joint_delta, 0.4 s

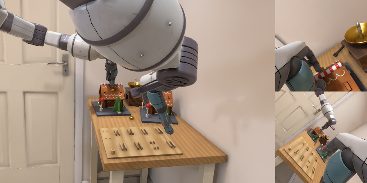R joints -38 114 36 108 -11 37 61, 635 -260 260, 33 34 -88, -12 94 32, 119, tips 21 -14 152, 30 130 154, 6 130 155. L joints 77 68 -69 91 39 -98 112, 669 656 143, 0 10 -100, 1 -100 -10, 11, tips 24 -35 134, 26 -79 136, 9 -55 87. Torso joints 502. Base. Camera 371 -930 480, 28 93 -22, 96 -27 6

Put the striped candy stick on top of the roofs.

Rt500500500i500500500m500500500 L505511509524494486505499t501500500i500498500m500501506 B500500500
